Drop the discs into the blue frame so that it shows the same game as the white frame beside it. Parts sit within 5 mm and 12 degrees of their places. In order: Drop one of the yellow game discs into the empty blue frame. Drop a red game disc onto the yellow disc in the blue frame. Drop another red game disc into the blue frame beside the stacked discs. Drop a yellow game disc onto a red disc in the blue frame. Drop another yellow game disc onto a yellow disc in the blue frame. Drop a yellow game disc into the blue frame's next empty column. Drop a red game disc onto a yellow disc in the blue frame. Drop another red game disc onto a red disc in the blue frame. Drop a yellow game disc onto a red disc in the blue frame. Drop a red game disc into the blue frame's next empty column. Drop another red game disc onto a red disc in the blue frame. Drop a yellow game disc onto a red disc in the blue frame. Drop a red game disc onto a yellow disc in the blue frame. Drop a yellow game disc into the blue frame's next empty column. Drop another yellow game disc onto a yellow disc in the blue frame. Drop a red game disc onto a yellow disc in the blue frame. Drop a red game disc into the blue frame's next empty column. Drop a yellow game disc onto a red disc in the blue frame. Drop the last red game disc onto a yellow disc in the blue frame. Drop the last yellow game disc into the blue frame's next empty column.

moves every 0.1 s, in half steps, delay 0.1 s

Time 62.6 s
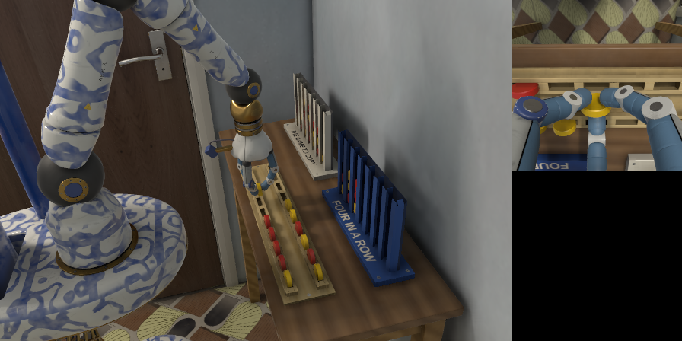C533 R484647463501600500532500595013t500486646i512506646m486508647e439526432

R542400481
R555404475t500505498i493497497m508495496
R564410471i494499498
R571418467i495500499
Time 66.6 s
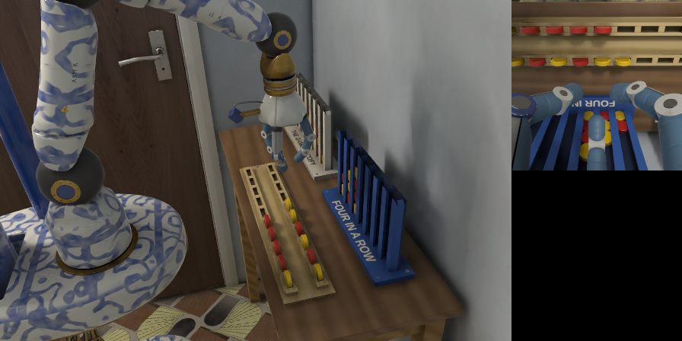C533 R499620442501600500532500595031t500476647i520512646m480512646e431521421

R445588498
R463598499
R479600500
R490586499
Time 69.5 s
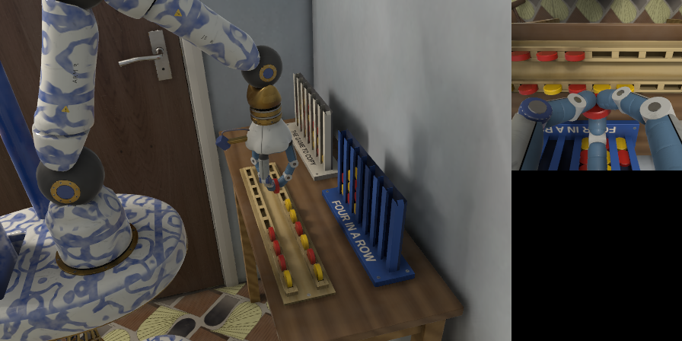C533 R495629440500600500531500595007t500490645i509503644m487508646e431521421

R576422485i497503499m508492495
R584432485
R593440487
R600456491e570532512
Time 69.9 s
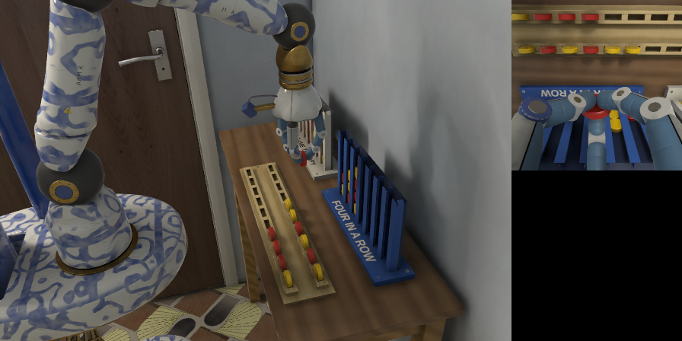C533 R510613437499600500531500595007t500490645i509504644m487508646e436523420

R603472494t500503498i497504500
R600492497
R590508496
R562524497
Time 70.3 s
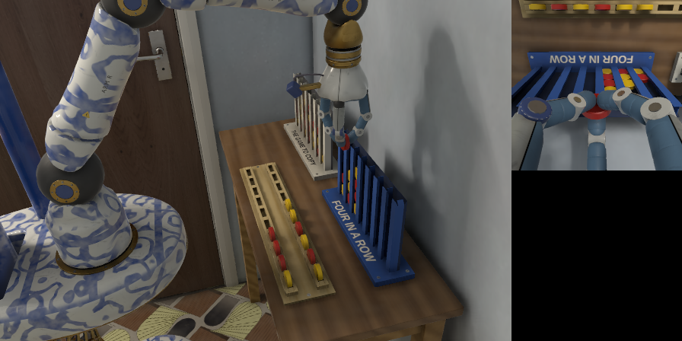C533 R531606436499600500531500595007t500490645i509504644m487508646e452531422

R538532500
R517532499
R506528500i496498498m509495496
R501518499
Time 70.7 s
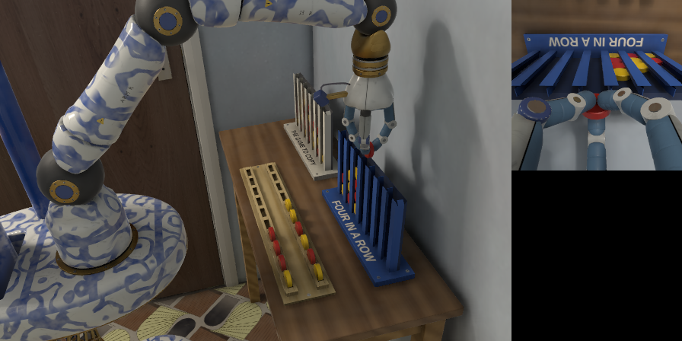C533 R540611435499600500531500595007t500490645i509505644m486507646e461538423

hold
R500500500
Ri496501499
Ri497501499m506496497
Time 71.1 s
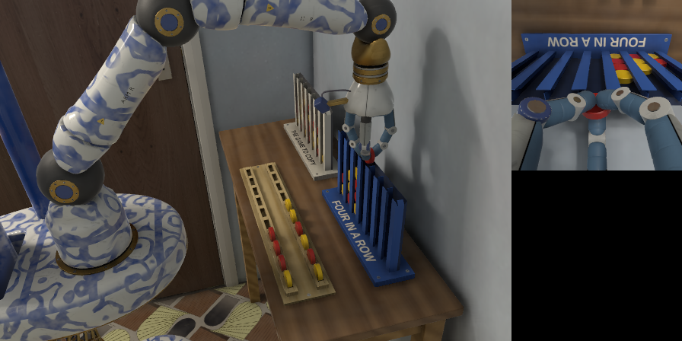C533 R540614435500600500531500595007t500490645i509503644m487508646e461538423

R500502500t500501500i499500500m502498499
R500506500t500499500i501500500m499500500
R499508501t500498500i501501500m499501500
Rt500498500i502502500m499501500
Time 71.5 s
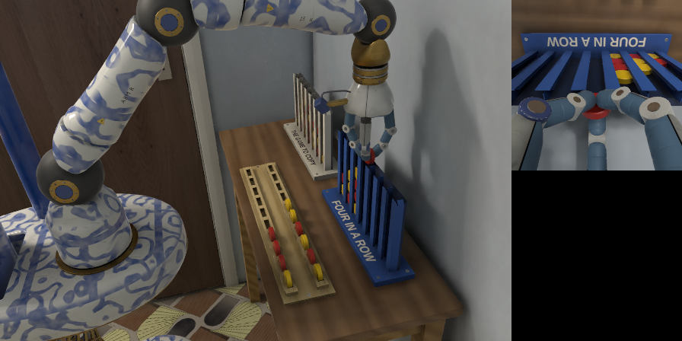C533 R540614435500600500531500595008t500490645i509503644m486509647e461538423

R500502500t500497500i503502500m498501500
R500500500t500493501i506504501m495503500
Rt500490501i508506502m494503500
Rt500491501i508506502m496502500
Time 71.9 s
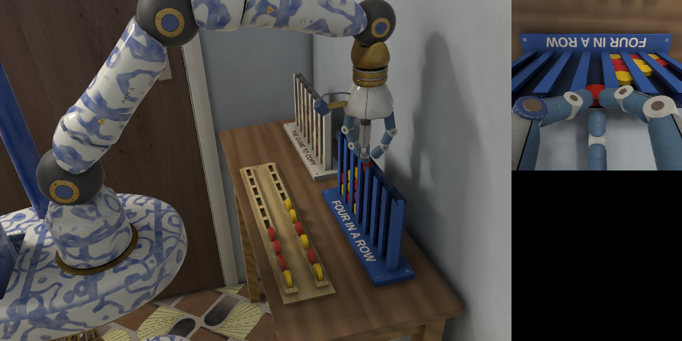C533 R540615435500600500531500595015t500486645i512505644m484510647e461538423

Rt500494501
Ri504503501
R490492499
R476482497t500499500
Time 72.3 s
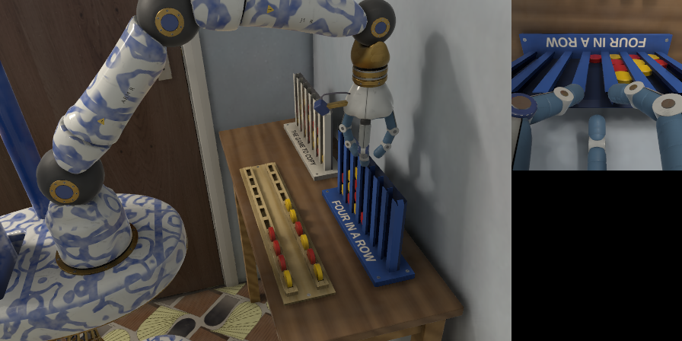C533 R540615435500600500531500595030t500477646i520511646m480512647e461538423

R447480493
R422488488
R403498488
R396510489
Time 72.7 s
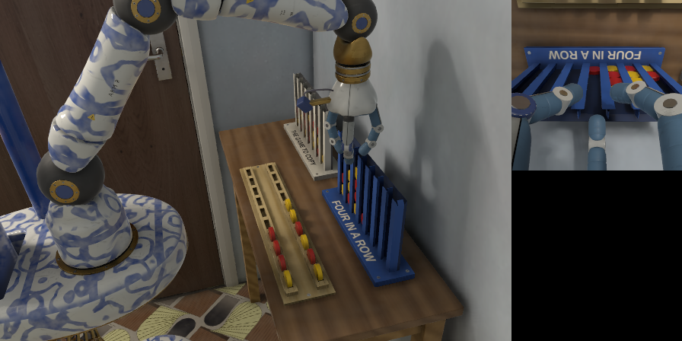C533 R530612434500600500531500595031t500476646i521511646m480512647e452531421

R393522490
R396530489
R405542492
R412554493
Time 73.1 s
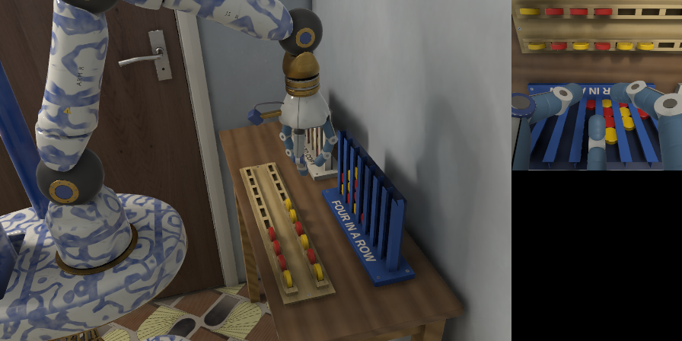C533 R508616432501600500532499595031t500476646i521511646m480512647e434522419

R426572495
R443586497500500500500
R466596499
R480600498
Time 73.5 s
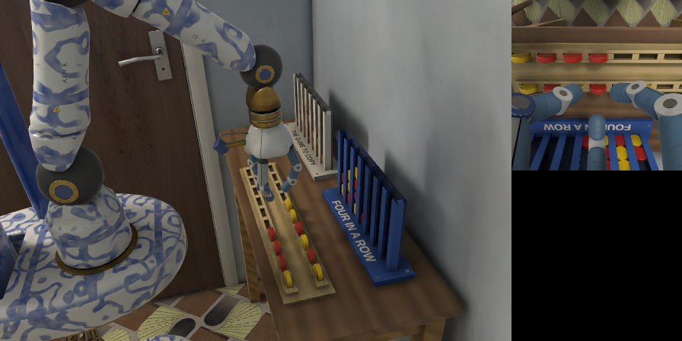C533 R493631431500600500532500595031t500476646i521511646m480512647e428520419

R492586500
R497564500
R500546500
R500534500
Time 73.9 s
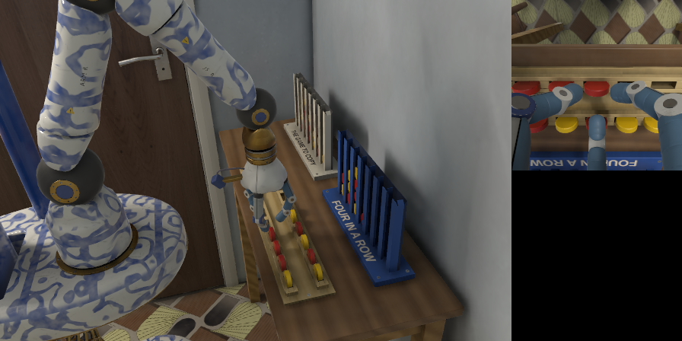C533 R490649431500600500532500595031t500476646i521511646m480512647e438524420

R500518500
hold
R500500500
hold
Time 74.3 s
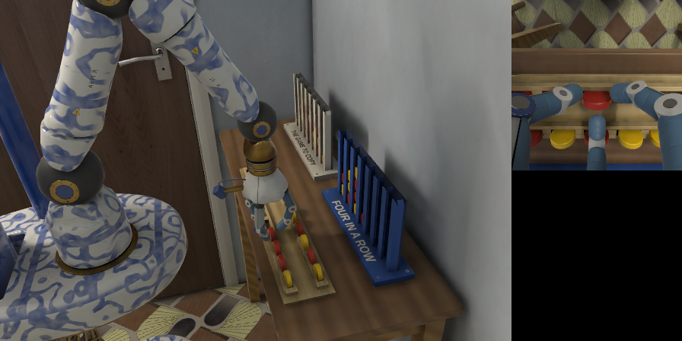C533 R490654431500600500532500595031t500476646i521511646m480512647e442525421

R500500500t500502500i498500500m502498500
R499506501t500507500i493497500m507496500
R499514501t500511500i491495500m505497500
R499514501t500505500i496497500m505497500
R500512500t500505500i496497500m505497500
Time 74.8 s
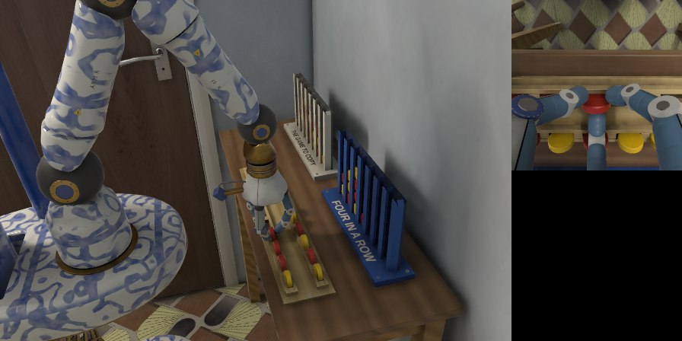C533 R490655431500600500532500595018t500484647i515509647m484509647e443526421

R500506500t500502499i497498498m505497498
Rt500501500i499499500m502499499
Rt500501499i498499499m504498498
Rt500505498i494498498m507496497
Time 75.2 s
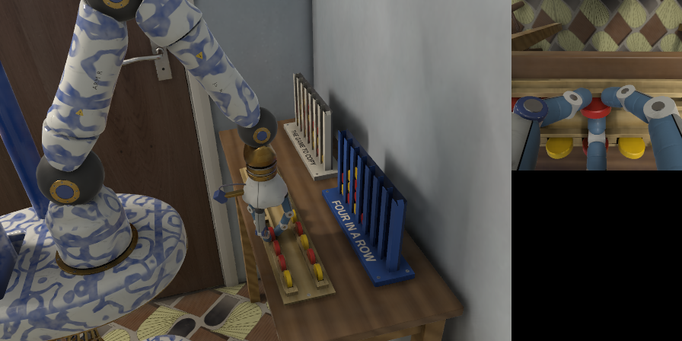C533 R490657431500600500532500595013t500486646i513507646m487508647e445527421

R500498500t500507497i491496496m510494495
R500486500
R500468500i494498497m510493495
R506442500i495501498
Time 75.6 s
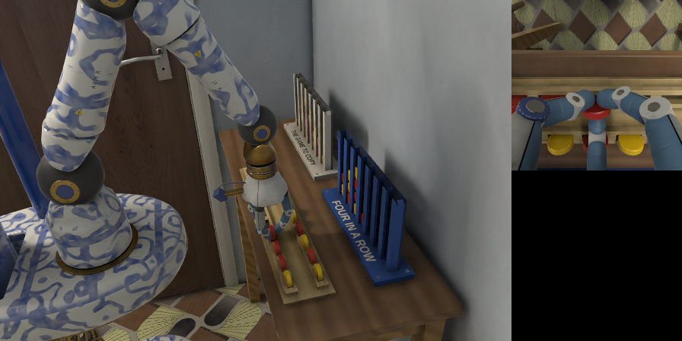C533 R490655431501600500532500595007t500489645i509503644m487508647e444526421

R513422501i496503499
R523406502m509493495
R533402503499500501500
R544404502
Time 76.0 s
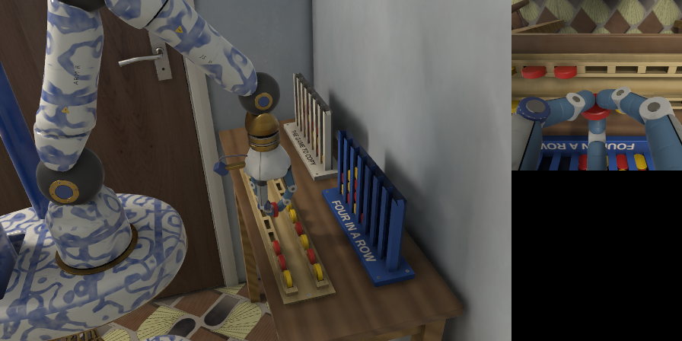C533 R493638432501600500532500595007t500489645i509503644m487508647e434522420

R555408502
R564414501t500503499i495504499m509492494
R571420502
R578430506
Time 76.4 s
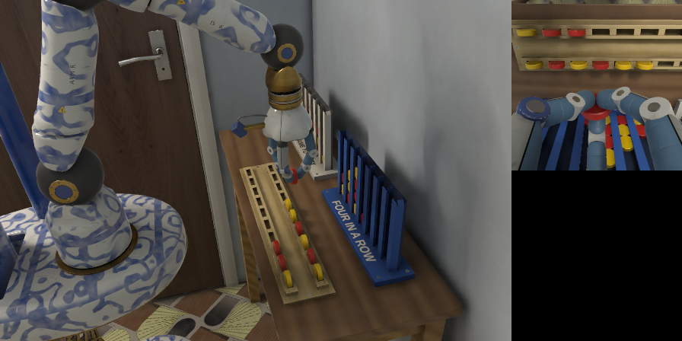C533 R505619432500600500532500595007t500489645i509504644m487507647e432521419

R588436507
R597454510t500503498i496498497m511494494
R601470511
R597490512
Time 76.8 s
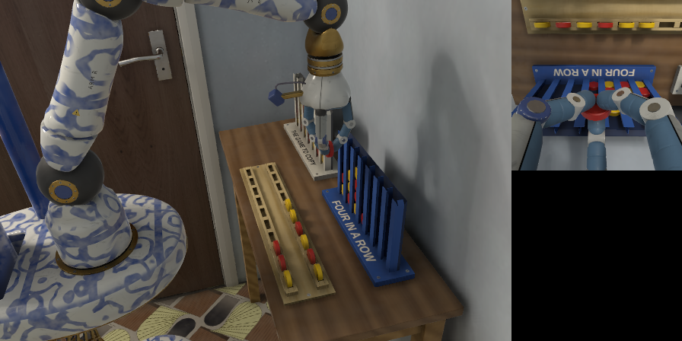C533 R523607433500600500532500595007t500490645i509503644m487508647e443526420

R587506511i496501499m510494495
R563522508
R538532505
R517532502
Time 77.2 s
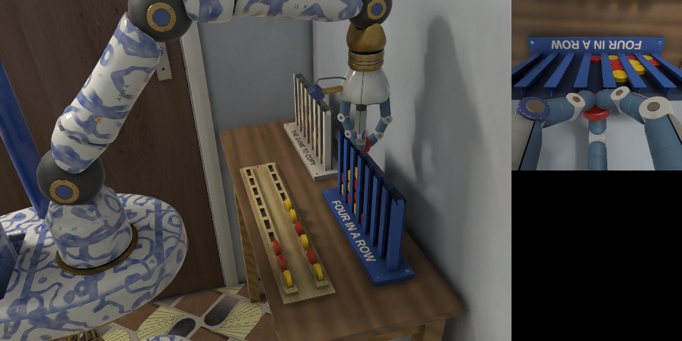C533 R539609435499600500531501595007t500490645i509502644m488508647e459536422

R506528500i495502499m509492495
R501518499
hold
hold
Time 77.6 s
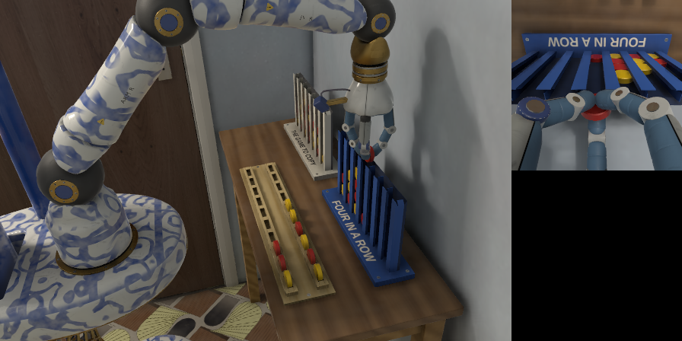C533 R540614435500600500532500595006t500490645i508502644m487507647e461538422

R500500500
Ri496502499m508494496
R500504500t500501500i499501500m503498499
R500510500t500499500i501500500m499500500
R499510501i501501500m499500500
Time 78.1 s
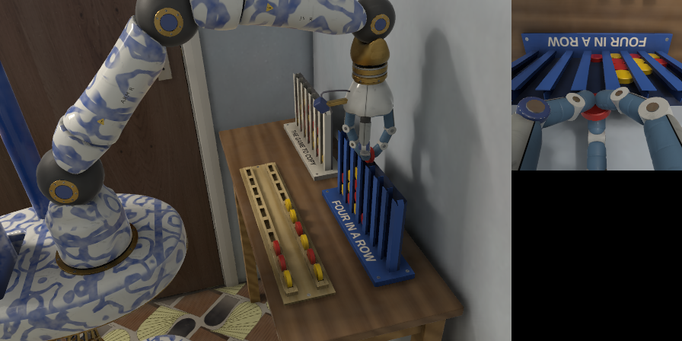C533 R540614435500600500532500595007t500489645i508502644m486508647e461538422

R499508501t500498500i502501500m499501499
Rt500497500i502502500m499501499
Rt500494500i505504500m496502499
Rt500490501i509507502m494504500
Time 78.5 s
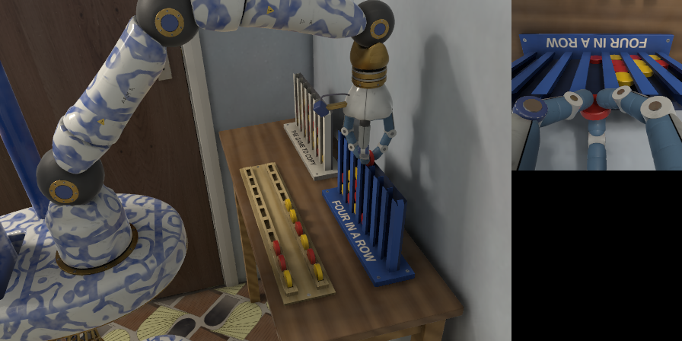C533 R540616435500600500532500595012t500487645i510503644m485509647e461538422

Ri509507502m495503500
Rt500494501
R500498500t500497501i504503501
R490490502i502502501
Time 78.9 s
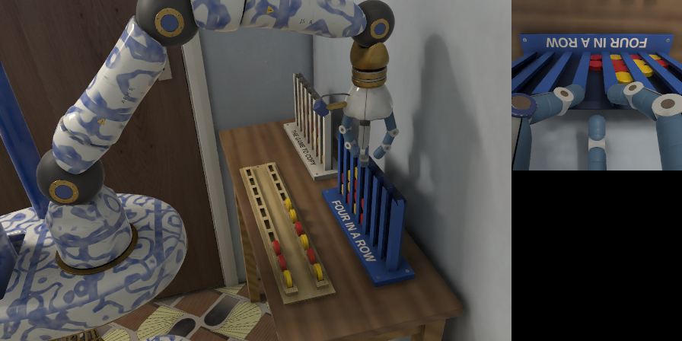C533 R540616435500600500532500595029t500477646i519510646m480512647e461538422

R476480508
R446482518
R419492529
R401506540
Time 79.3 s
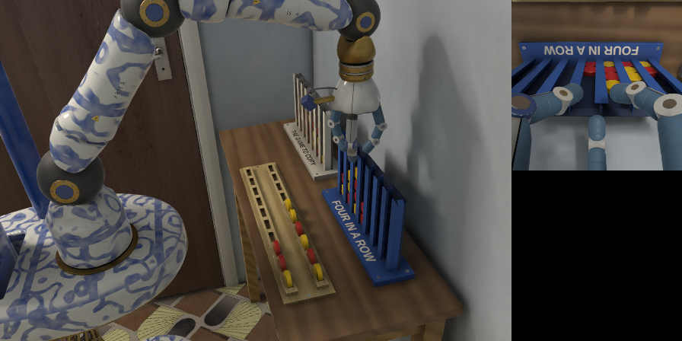C533 R533613438500600500532500595031t500476647i520512647m479512647e456534423

R400520547
R405536548
R412548550
R423568546501500501500
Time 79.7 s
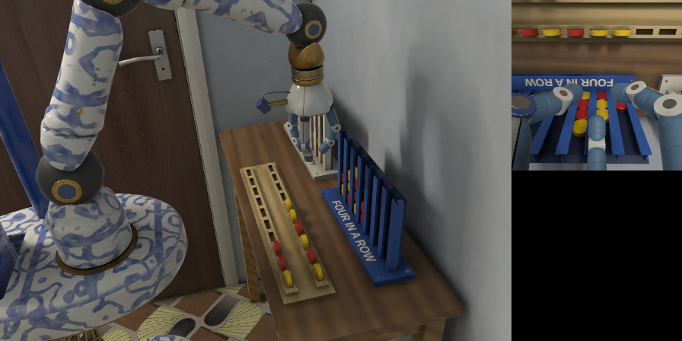C533 R512618448501600499532500595031t500476647i520512647m479512647e442525424

R440586540
R460600526
R477606517
R489594509
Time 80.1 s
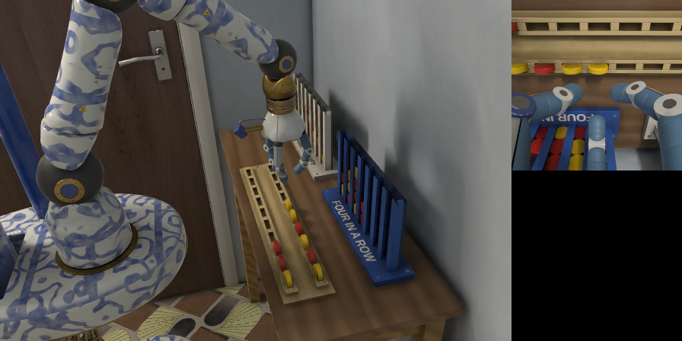C533 R501637455500600500532500595031t500476647i520512647m479512647e440525427

R496576502
R499554499
R500538500
R500520500
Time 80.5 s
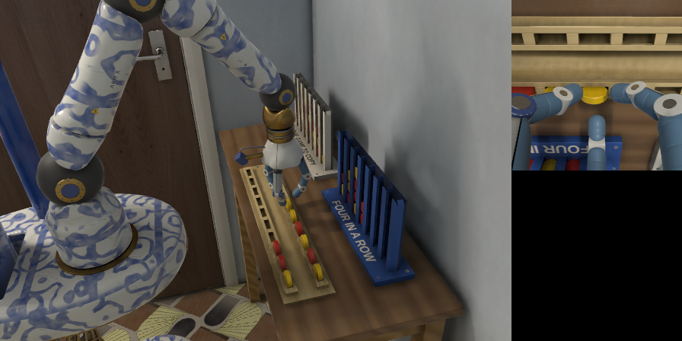C533 R500652456500600500532500595031t500476647i520512647m479512647e449530431

hold
hold
hold
hold
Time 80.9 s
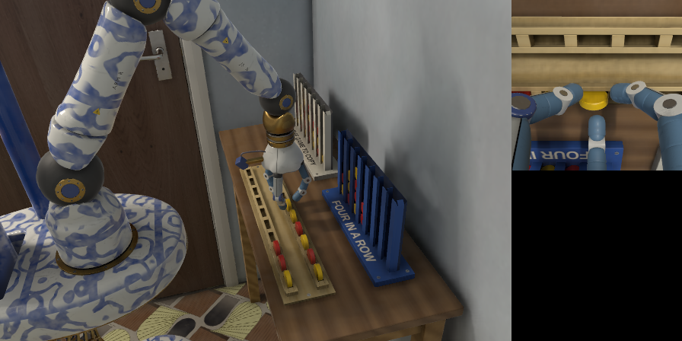C533 R500653456500600500532500595031t500476647i520512647m479512647e450531431

R501508499t500505500i496498500m504497500
R501516496t500511500i491495500m509495500
R501516496t500503499i496498499m504498499
R499510499t500506497i492495496m508495496
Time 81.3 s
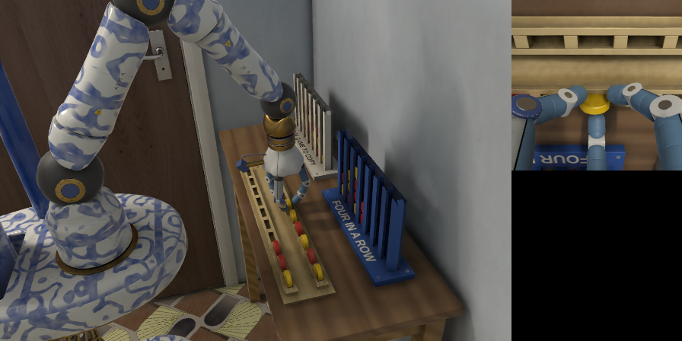C533 R500656455500600500532500595020t500483647i516509647m484509647e451532431

R500504500t500503500i497498500m503498500
Rt500502500i498499500m502499500
Rt500503499i496498498m505497498
Rt500504497i493497496m508495495
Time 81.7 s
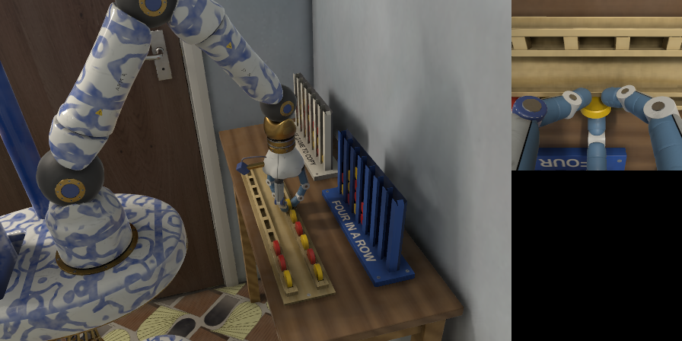C533 R500656455500600500532500595014t500485646i513507646m486508646e452533431

R500498500
R500484500t500504499m508496496
R501462499i495500499
R506432497m508495496
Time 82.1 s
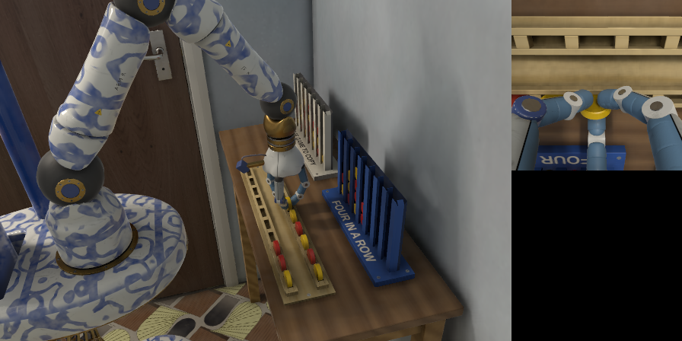C533 R500654455500600500532500595009t500487644i510504644m488507645e451532431

R512412492
R523400486
R534394477i496502499
R544398470m508494496
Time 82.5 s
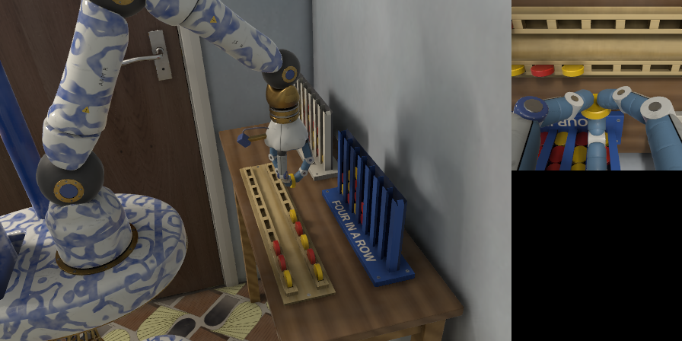C533 R504636453501600500532500595009t500488645i510504644m487507645e443527427

R554402465
R562412462i496502499
R567420459
R579432458
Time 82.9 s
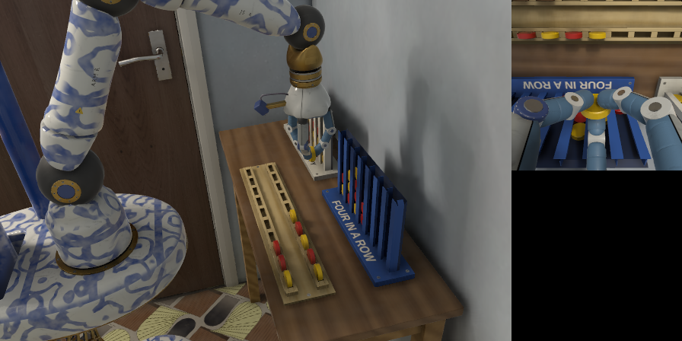C533 R515616446500600501532499595009t500488645i509504644m487507646e441525423

R589446459m509494495
R594470462
R588494469i495503499
R564518480
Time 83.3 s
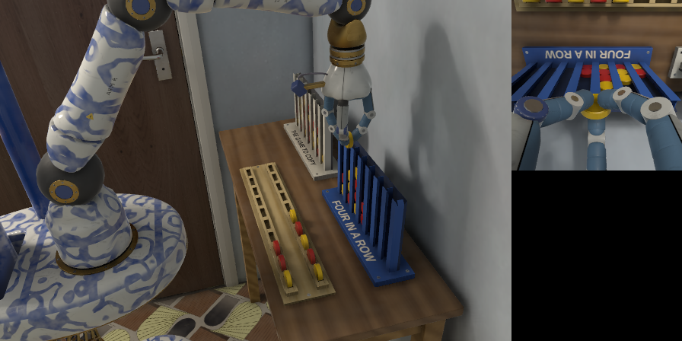C533 R533606437500600501532500595009t500488645i509504644m487507646e452531422

R540532488i496499498m508496497
R517534494m508496496
R506530497
R500518500
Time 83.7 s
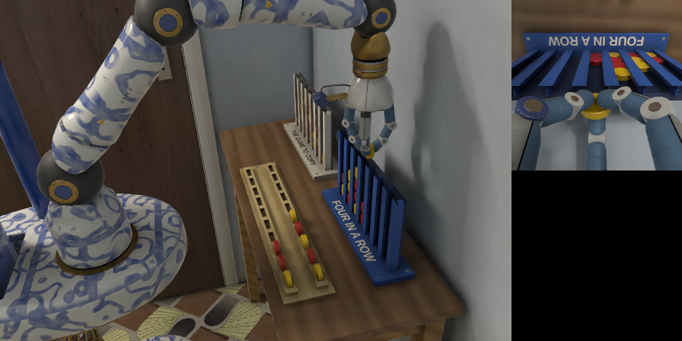C533 R540612435500600500532500595008t500488645i509504644m487508646e461538422

R500506500
Rm507495496
hold
R500500500i497501499m505496497
R500504500t500501500i499500500m502499499
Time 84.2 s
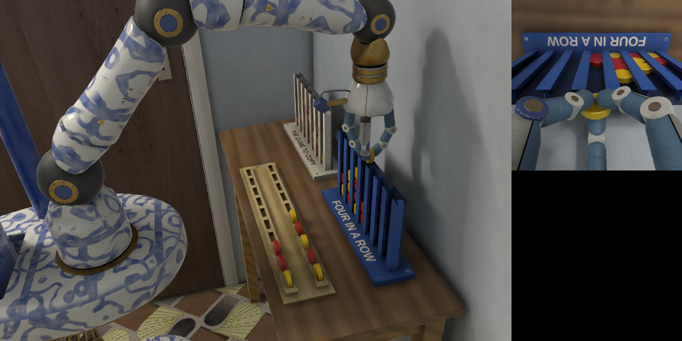C533 R540614435500600500532500595008t500488645i509503644m487507646e461538422

R501508501t500499500i501500500m500501500
R501508501t500498500i501501500m499501500
R499506501t500497500i502502500m499501500
Rt500497500i502502500m498501500
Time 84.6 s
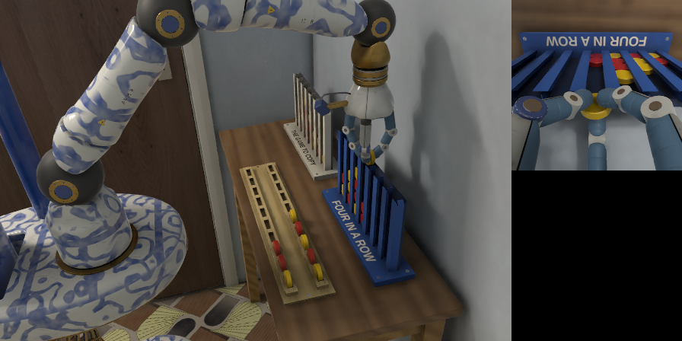C533 R541615435500600500532500595011t500487645i511503644m486509646e461538422

R500500500t500494501i506504501m495503500
Rt500492501i508506502m494503500
Rt500493501i507506502
Ri505505501
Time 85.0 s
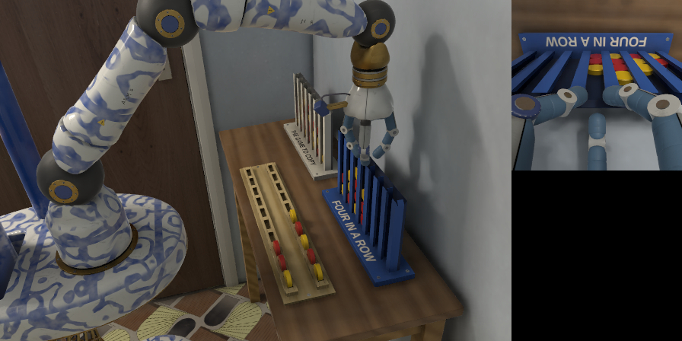C533 R540615435500600500532500595024t500480646i516508645m481511646e461538422

Rt500498501i503503501
R493490499
R480482498t500499500
R455482497
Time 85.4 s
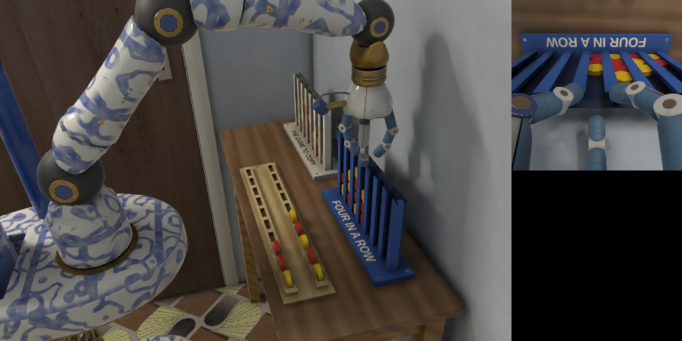C533 R540614435500600500532500595031t500477647i520512646m479512646e461538422

R427490494
R408506494
R399522495499502501500
R406542496
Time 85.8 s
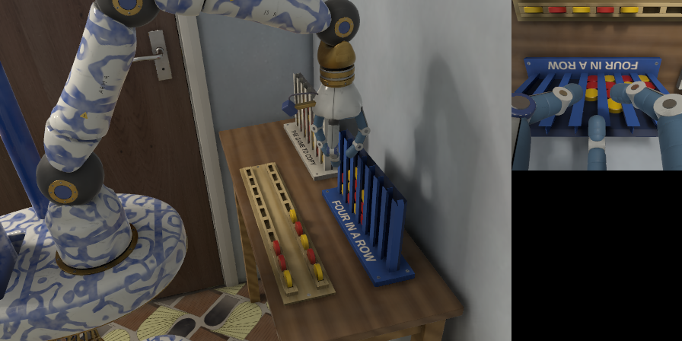C533 R524614434501600500532499595031t500476646i520512646m479512646e449529420

R416558497
R436576499
R453590501
R470598500
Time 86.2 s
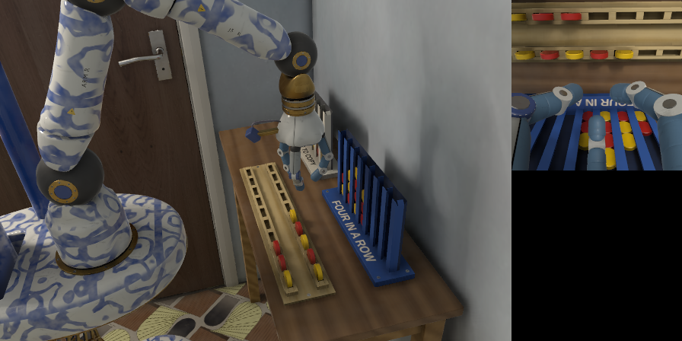C533 R508628434501600500533500595031t500476646i520512646m479512646e439524420

R483600501e542522514
R492588500e543524515
R497566500
R499546499
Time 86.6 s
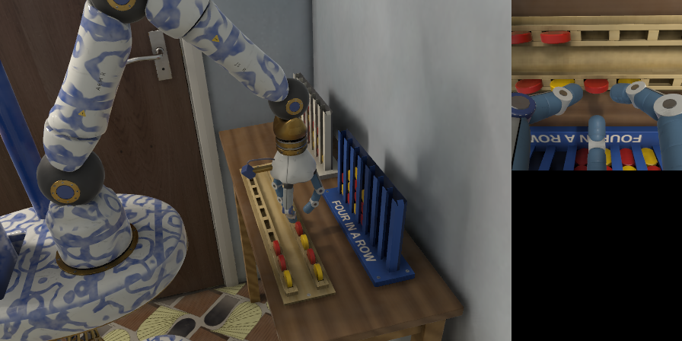C533 R504647434500600500533500595031t500476646i520512647m479512646e446528422

R501534499
R501520499
hold
hold
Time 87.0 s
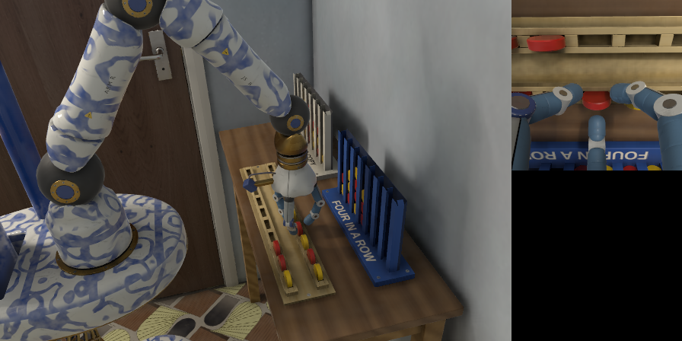C533 R505654434500600500533500595031t500476646i520512647m479512646e451530423

hold
R499506501500498500500t500501500i499499500m501499500
R497514503t500507500i494496500m506497500
R499514501t500509500i493496500m507496500
R500510500t500503499i495497498m504498498
